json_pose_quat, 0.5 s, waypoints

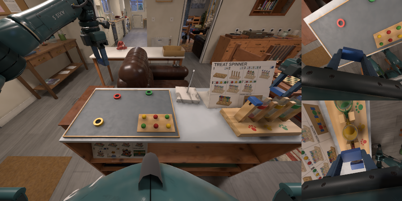R 477 -580 1081, 0 0 -100, -100 -4 0, 50. L 592 228 1165, 1 -2 -100, -63 -78 1, 50. Base. Camera 113 0 1349, 74 0 -67, 0 -100 0
{"right": {"position": [0.477, -0.580, 1.081], "rotation": [0.000, 0.722, -0.692, -0.002], "gripper": 0.050}, "left": {"position": [0.592, 0.228, 1.165], "rotation": [0.009, 0.943, -0.332, 0.010], "gripper": 0.050}, "base": [0.000, 0.000, 0.000]}

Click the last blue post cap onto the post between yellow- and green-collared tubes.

{"right": {"position": [0.471, -0.588, 1.061], "rotation": [-0.089, 0.712, -0.696, -0.033], "gripper": 0.040}, "left": {"position": [0.592, 0.229, 1.165], "gripper": 0.040}}
